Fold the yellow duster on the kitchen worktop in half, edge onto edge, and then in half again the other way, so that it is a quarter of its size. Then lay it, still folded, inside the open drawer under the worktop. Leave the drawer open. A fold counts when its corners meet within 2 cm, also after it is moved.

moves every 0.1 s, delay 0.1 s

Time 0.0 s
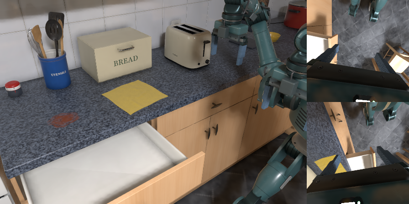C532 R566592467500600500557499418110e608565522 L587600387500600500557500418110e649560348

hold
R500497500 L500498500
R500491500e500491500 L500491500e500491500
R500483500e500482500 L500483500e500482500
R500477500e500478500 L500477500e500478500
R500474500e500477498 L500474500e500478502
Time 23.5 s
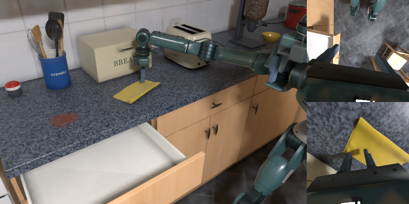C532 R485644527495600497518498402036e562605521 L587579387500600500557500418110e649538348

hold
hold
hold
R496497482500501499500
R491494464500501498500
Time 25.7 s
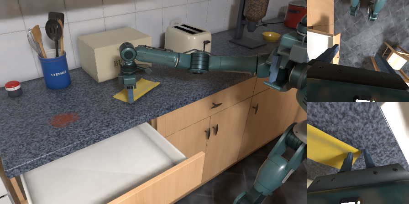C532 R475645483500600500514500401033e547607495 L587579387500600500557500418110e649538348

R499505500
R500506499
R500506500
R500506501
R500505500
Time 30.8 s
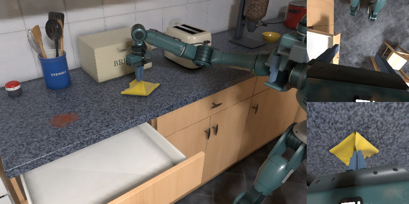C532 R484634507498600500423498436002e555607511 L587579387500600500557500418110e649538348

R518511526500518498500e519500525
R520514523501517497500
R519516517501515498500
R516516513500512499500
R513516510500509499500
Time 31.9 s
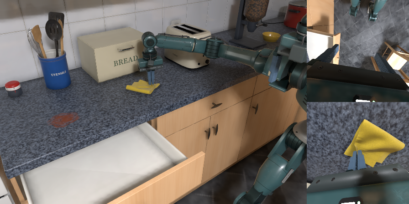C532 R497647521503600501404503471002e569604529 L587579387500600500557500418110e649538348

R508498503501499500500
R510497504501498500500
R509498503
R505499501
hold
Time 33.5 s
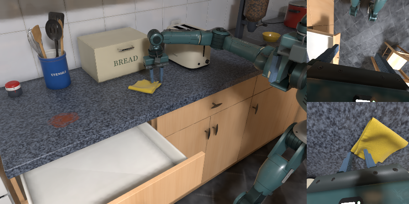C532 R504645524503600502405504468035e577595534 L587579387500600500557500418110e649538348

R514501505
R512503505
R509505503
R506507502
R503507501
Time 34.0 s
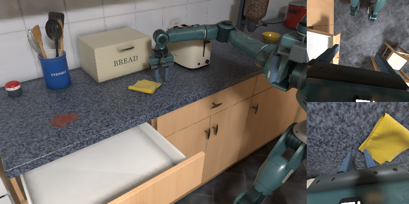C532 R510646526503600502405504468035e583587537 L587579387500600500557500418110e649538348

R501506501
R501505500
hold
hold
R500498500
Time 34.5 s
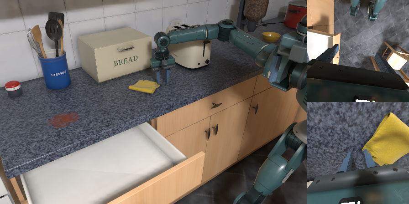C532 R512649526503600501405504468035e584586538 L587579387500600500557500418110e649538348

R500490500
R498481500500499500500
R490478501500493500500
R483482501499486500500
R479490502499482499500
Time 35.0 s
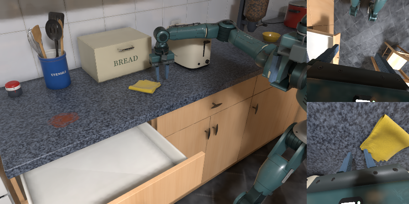C532 R510642526503600502407504464035e582588537 L587579387500600500557500418110e649538348

R480496502500482499500
R488499501500489500500
hold
hold
hold
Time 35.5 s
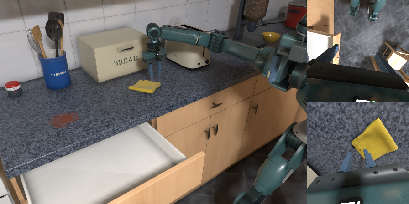C532 R502639527503600501418503443035e574598533 L587579387500600500557500418110e649538348

R486503508503499503500
R472506516505498506500
R469510519504498505500
R472511519503498504500
R478513516
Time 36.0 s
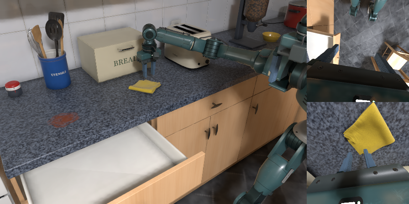C532 R493641532497600506419501442035e567606526 L587579387500600500557500418110e649538348

R482514513
R489509508
R496503503
hold
hold
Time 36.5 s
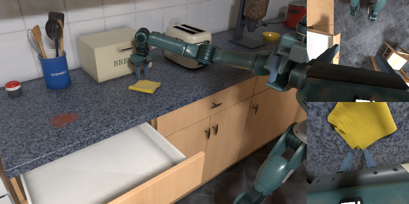C532 R485645538495600507420500441035e559607518 L587579387500600500557500418110e649538348

R501499497497495501500
R502498494494490503500
R502498493492489504500
R502499493492489504500
R502500493493488505500
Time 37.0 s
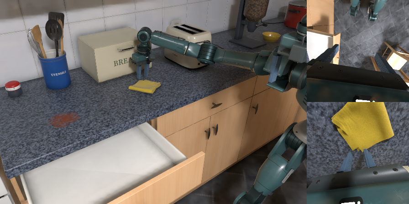C532 R486645536491600499427493432035e562608521 L587579387500600500557500418110e649538348

R502500493493488505500
R502501493493488505500
R502502493494489505500
R502500496496493503500
R501499499498498501500
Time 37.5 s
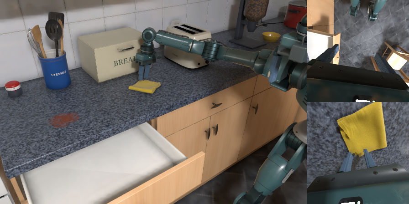C532 R487646532485597484445478420035e568607528 L587579387500600500557500418110e649538348

hold
hold
R500501500
R500502500
R500503500
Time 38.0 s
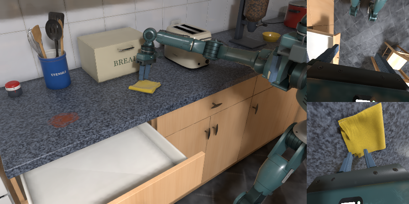C532 R487646532484597482446476419035e569606528 L587579387500600500557500418110e649538348

R500503500
R500503500
R500503500
R500503500
R500504500
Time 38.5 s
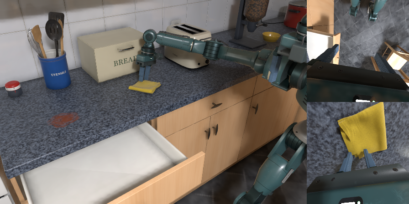C532 R487648532484597482446476419035e569606529 L587579387500600500557500418110e649538348

R500504500
R500500500
hold
hold
hold
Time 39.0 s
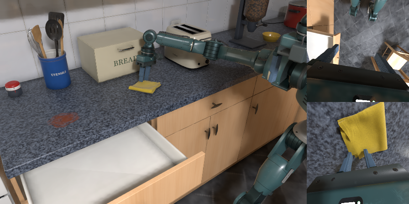C532 R487648532484597482446476419035e569606529 L587579387500600500557500418110e649538348

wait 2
R498500501
R495501503
R495501503
R495501502
R495501503
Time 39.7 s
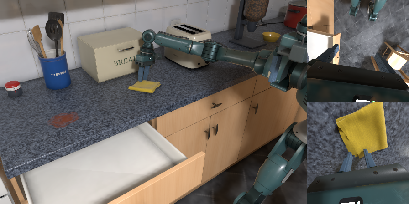C532 R486648532484597482446476419035e567608526 L587579387500600500557500418110e649538348

R495501502
hold
R499501501
hold
R499501500
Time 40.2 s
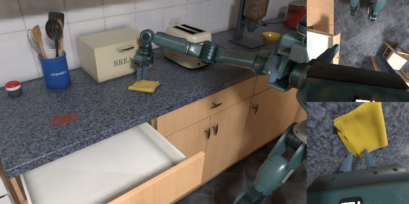C532 R484648533484597482446476419035e564609523 L587579387500600500557500418110e649538348

hold
hold
R497502499
R495502498
R493502498
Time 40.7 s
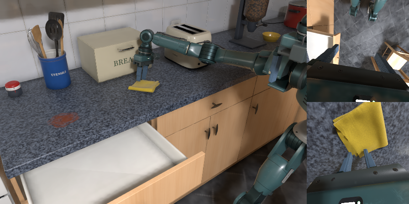C532 R484648533484597482446476419035e563609522 L587579387500600500557500418110e649538348

R493502498
hold
hold
R499502500
hold
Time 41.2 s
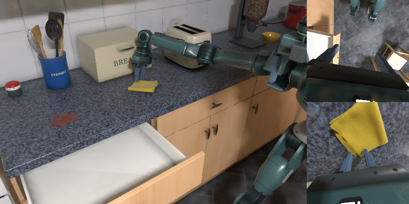C532 R481647532484597482446476419035e561608519 L587579387500600500557500418110e649538348

R499501499
R502494494
R504486488501499499500
R500485482503495498500
R492489475505490497500
R487495470507488495500
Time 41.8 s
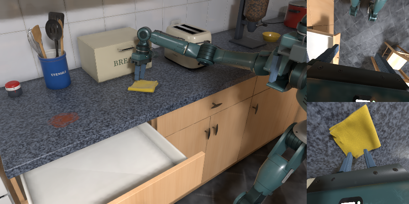C532 R482642526487598485450480416035e561608519 L587579387500600500557500418110e649538348

R486498469507488494500
R487500470507488494500
R489503472506489495500
R493508481504492497500
R496513492502496498500
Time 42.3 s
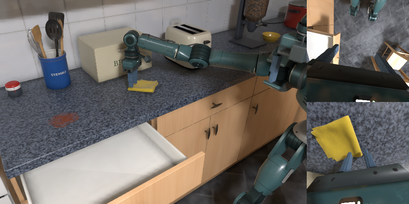C532 R475642510498600495469495405035e549602501 L587579387500600500557500418110e649538348

R499514499
R500510499
R500506500
hold
R499500498
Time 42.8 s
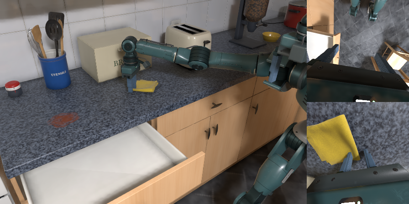C532 R475647509500600496471496405035e548603498 L587579387500600500557500418110e649538348

R498500495
R498500494
R498500495
R499500497
hold
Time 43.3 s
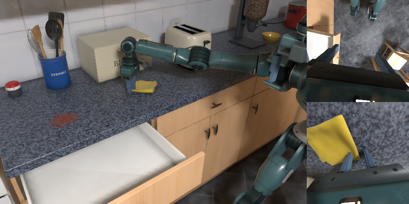C532 R474647507500600496471496405035e547603496 L587579387500600500557500418110e649538348

hold
R502488502500496500500
R504478506500491500507
R509482513499482499500
R514493520499474499507
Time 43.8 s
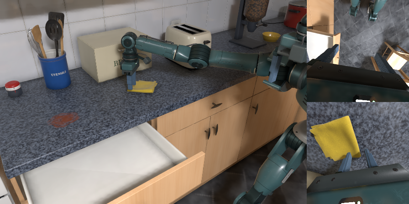C532 R475641508500600496480496402042e548601497 L587579387500600500557500418110e649538348

R516498524499470499500
R517499524498468498505
R516499523498468498500
R516500523498469499505
R516502524497469499500
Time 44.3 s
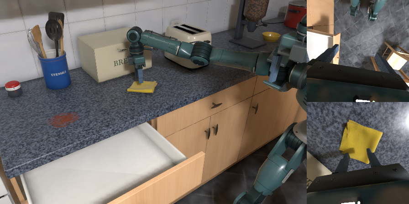C532 R483640521505600495537493407056e551601505 L587579387500600500557500418110e649538348

R516503523497470498503
R514507519497474499500
R510512515498479499500
R505509509499488500500
hold
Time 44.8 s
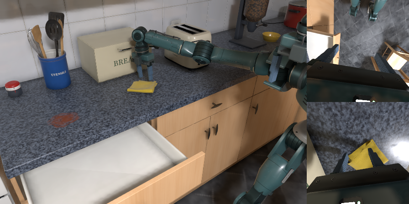C532 R490644532511599494575488434060e555603511 L587579387500600500557500418110e649538348

R501500500500500500500
hold
hold
R499502499500499501500
R499503498500498502500
R500504497501498502500
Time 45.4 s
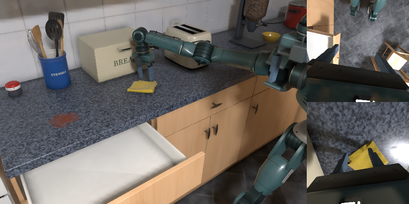C532 R490645532510599494576489436060e556604513 L587579387500600500557500418110e649538348

R501503496501498502500
R501503497
R501504499
R500504500
R500503500
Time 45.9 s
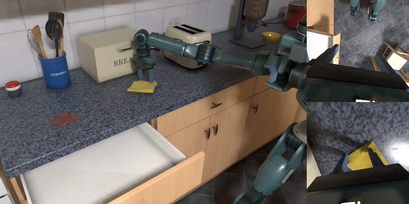C532 R491647530508600495578491438060e559607517 L587579387500600500557500418110e649538348

R500503500
R500504501
R500504500
R500500500
hold
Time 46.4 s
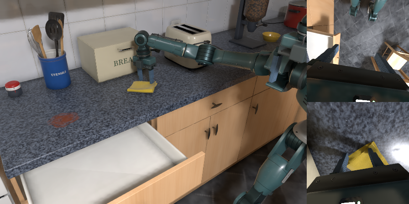C532 R491648530507600495578491438060e559608517 L587579387500600500557500418110e649538348

hold
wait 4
R500501500
hold
hold
R501501500500498501504
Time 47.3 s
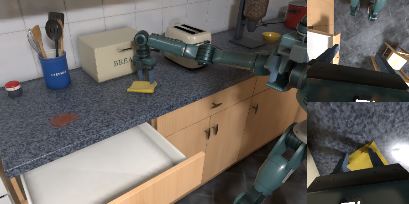C532 R491648530507600495578491438060e559608517 L587579387500600500557500418110e649538348

R502501499500497501507
R503501499501497501500
R502501499501497501504
R502500500500497500500
R502500500500497500504
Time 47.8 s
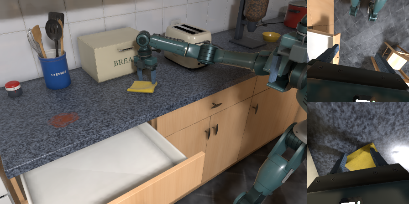C532 R492648530506600497581494442071e562608520 L587579387500600500557500418110e649538348

R502500499500498500500
R502500499500498500500
hold
hold
hold
R500501501501500502500
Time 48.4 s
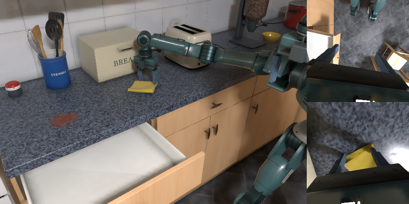C532 R493648530506600497583493445075e563608522 L587579387500600500557500418110e649538348

R500502501502500503500
hold
hold
hold
R500501499
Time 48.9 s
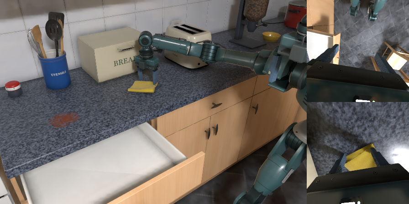C532 R493649530503600498583497445075e565608524 L587579387500600500557500418110e649538348

hold
hold
hold
R500492500500500500497
R500484498500500501490
R501484492501500501487
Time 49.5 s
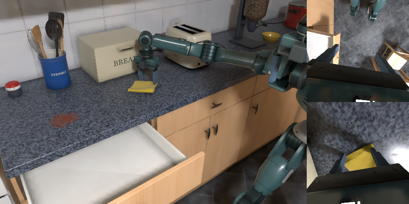C532 R493647530503600498583496445072e564608524 L587579387500600500557500418110e649538348

R503489488501500502479
R503494485501500502500
R503496486501500502500
R502498490
hold
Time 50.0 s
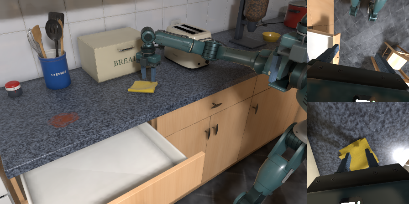C532 R494642524500600500583500444044e567606527 L587579387500600500557500418110e649538348

hold
hold
R496501508498505498503
R492503515497509496506
R491506516497509496500
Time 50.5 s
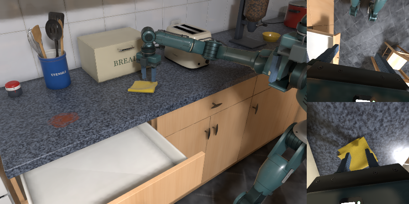C532 R494642524501600499581499442047e566606526 L587579387500600500557500418110e649538348

R492507515498507497500
R494509512499504498500
R495512508
R497509504500500499500
hold
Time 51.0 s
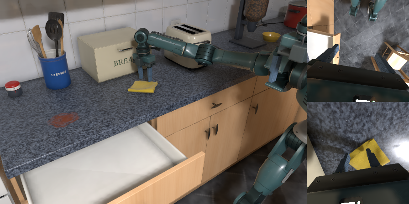C532 R490646531505600495575493434050e558607516 L587579387500600500557500418110e649538348

hold
hold
hold
R500501500
R500502500
R500503501
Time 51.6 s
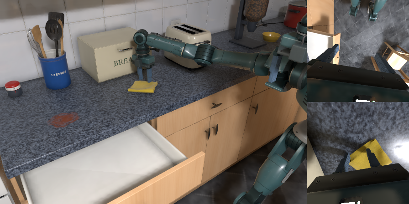C532 R489647531506600495575492434050e558607515 L587579387500600500557500418110e649538348

R500504501
R500504500
R500503500
R500500500500500500497
R500500500500500500490
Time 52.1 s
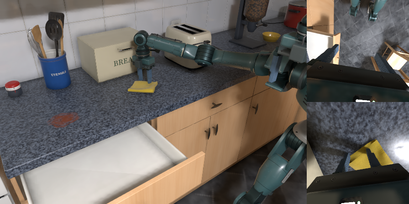C532 R489648531506600495575493434050e558607516 L587579387500600500557500418110e649538348

R500500500500500500505
R500500500500500500510
hold
R500500500500500500497
R500500500500500500490
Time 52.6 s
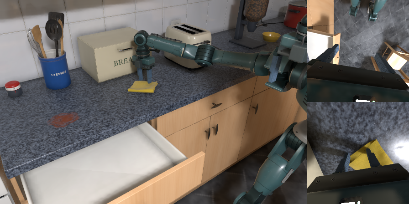C532 R489648531506600495575493434050e558607516 L587579387500600500557500418110e649538348

R500501500
R500501499500500500510
hold
hold
hold
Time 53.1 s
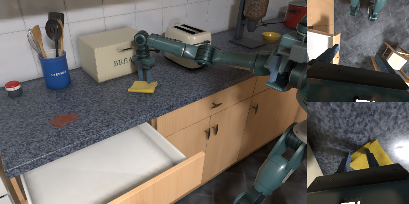C532 R489648531505600495575493434049e558608516 L587579387500600500557500418110e649538348

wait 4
R500502501
R500502501501500501500
hold
R500502500501500501503
R501502500500499501500
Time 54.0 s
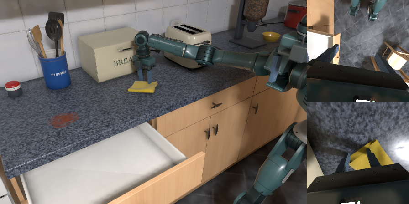C532 R489648531504600496575494434050e559608517 L587579387500600500557500418110e649538348

R502501500500497500504
R502501500500495500500
R502502499500495500504
R502502499500495500500
R502502500500496500500
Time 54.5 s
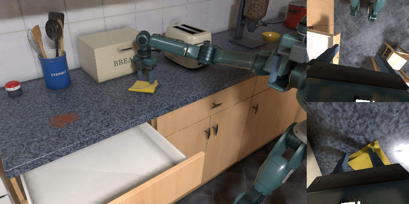C532 R490649531503600497579496439060e561609520 L587579387500600500557500418110e649538348

R502502500500497500500
hold
hold
R501502500500498499500
R502502500500495499503
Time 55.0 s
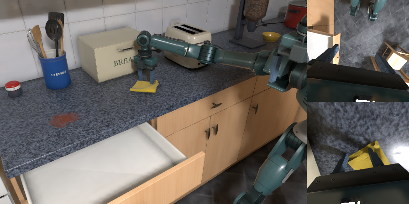C532 R491649531503600497582496442060e562609521 L587579387500600500557500418110e649538348

hold
R500501500
R500497500
R500493500500500500497
R501489499
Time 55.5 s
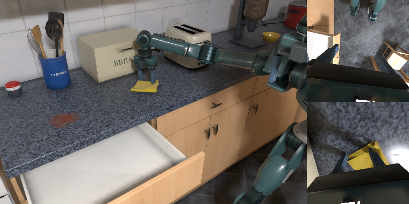C532 R492648531504600498584495446063e562609521 L587579387500600500557500418110e649538348

R501487497500500501493
R502488492501500501500
R504491487501500501491
R505495483501500502500
R505497483501500502500
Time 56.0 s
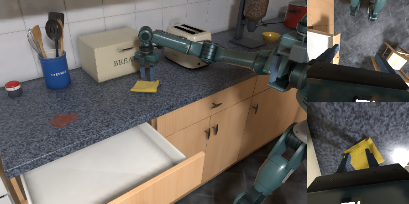C532 R493642527502600499584498446044e564608523 L587579387500600500557500418110e649538348

R503498489
R501499496500500500500
hold
hold
R498501506501493499492
R497501512503487499484
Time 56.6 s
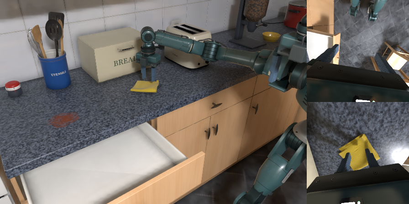C532 R494642523501600500584499446044e566607526 L587579387500600500557500418110e649538348

R495502515503485499500
R494503517503485499491
R492505517504487499500
R492507517505490498500
R493510513504495498500
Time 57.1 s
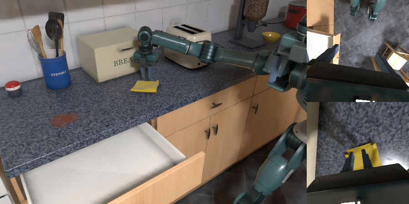C532 R491643531502600506595500469024e562608521 L587579387500600500557500418110e649538348

R494512508
R496508504502500500500
hold
hold
hold
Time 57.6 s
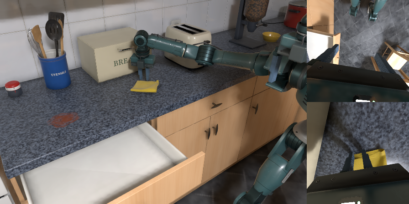C532 R488647535503599511596500473024e559608517 L587579387500600500557500418110e649538348

hold
R501501500
R502503500
R501504500
R500505500
